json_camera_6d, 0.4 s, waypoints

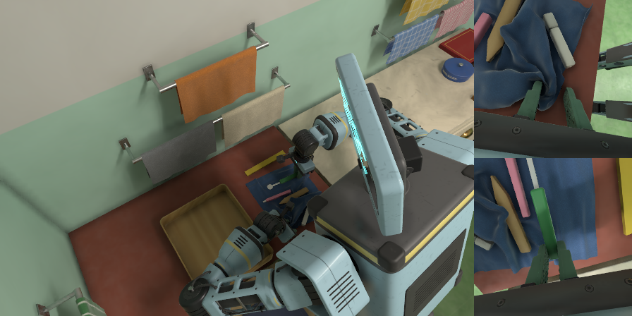R 244 62 1347, 3 56 83, -43 -74 51, 15. L 199 259 1266, 49 20 85, 54 69 -48, 35. Base. Camera 1220, -3 -55 -83
{"right": {"position": [0.244, 0.062, 1.347], "rotation": [-0.903, 0.371, -0.218, -0.429, -0.742, 0.515], "gripper": 0.015}, "left": {"position": [0.199, 0.259, 1.266], "rotation": [0.685, -0.693, -0.225, 0.543, 0.691, -0.477], "gripper": 0.035}, "base": [0.000, 0.000, 0.000]}

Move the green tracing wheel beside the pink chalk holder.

{"right": {"position": [0.247, 0.084, 1.365], "rotation": [-0.912, 0.354, -0.207, -0.409, -0.751, 0.518], "gripper": 0.008}, "left": {"position": [0.199, 0.260, 1.267], "rotation": [0.684, -0.695, -0.222, 0.542, 0.688, -0.484], "gripper": 0.035}, "base": [0.000, 0.000, 0.000]}
